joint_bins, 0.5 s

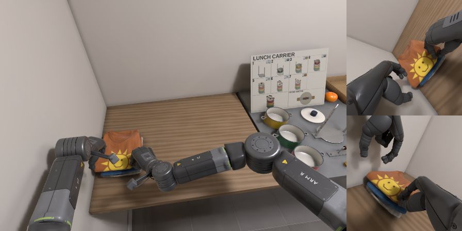R joints 90 7 -102 71 19 -57 107, 691 58 69, 46 21 -86, 89 -13 44, 0, tips 15 36 126, 26 49 125, 8 54 126, -10 43 56, -22 42 51. L joints 111 19 -118 48 -68 46 159, 731 179 148, 14 24 -96, -76 65 5, 46, tips 15 -16 125, 24 -77 125, 7 -77 125, -10 -40 66, -21 -40 60. Torso joints 227. Base. Camera 215 155 764, 61 -38 -69, -56 -83 -4

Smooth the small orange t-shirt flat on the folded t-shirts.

128 131 128 131 127 127 128 0 128 128 128 128 128 128 128 128 128 128 128 128 128 128 128 128 128 128 128 128 128 128 123 128 128 128 128 128 128 128 128 128 128 128 128 128 128 128 128 128 128 128
